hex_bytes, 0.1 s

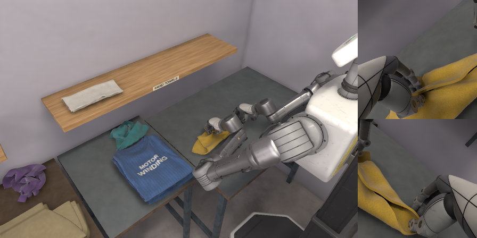R 356 1114 1215, -12 98 13, -66 -17 73, 15, tips 16 36 134, 25 67 135, 6 67 135, -11 65 132. L 200 1111 1104, -7 99 11, 55 13 -82, 4, tips 18 -45 131, 24 -65 134, 7 -65 134, -11 -63 131. Base. Camera 1139, 0 67 74, 100 0 0

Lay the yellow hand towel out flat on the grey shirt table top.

800800800800800800E488077E481A8008008008007EE8048007ED8008027F77F085B8077FFFFF8017F2802800800800800800800800800800800800800
